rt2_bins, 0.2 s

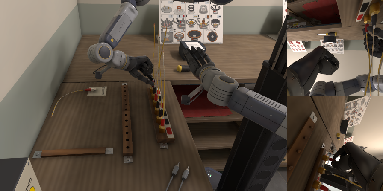R 310 -177 68, -71 35 -61, -45 -89 0, 0, tips 14 37 124, 16 58 126, 6 45 63, -10 43 56, -22 42 51. L 197 -149 196, 34 -82 46, 48 57 66, 0, tips 15 -41 123, 22 -51 126, 4 -50 125, -12 -51 122, -27 -53 109. Base. Camera 466 542 493, -14 -82 -56, -99 15 3

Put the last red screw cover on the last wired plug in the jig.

0 127 127 127 129 127 47 255 128 128 128 128 128 128 128 128 128 128 128 128 128 128 128 128 128 128 128 128 128 255 128 128 128 128 128 128 128 128 128 128 128 128 128 128 128 128 128 128
